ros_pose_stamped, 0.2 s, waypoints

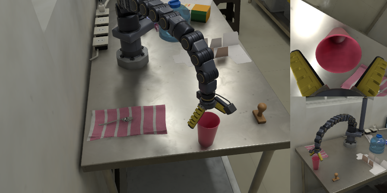R 558 -231 115, 13 -5 -99, -39 -92 0, 88. Camera 827 -797 791, -51 53 -68, 76 64 -7
pose: {position: {x: 0.5578, y: -0.2314, z: 0.1155}, orientation: {x: 0.977, y: -0.200, z: 0.068, w: 0.013}}
gripper: {position: 0.0882}

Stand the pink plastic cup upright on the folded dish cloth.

pose: {position: {x: 0.5583, y: -0.2319, z: 0.1091}, orientation: {x: 0.977, y: -0.203, z: 0.070, w: 0.014}}
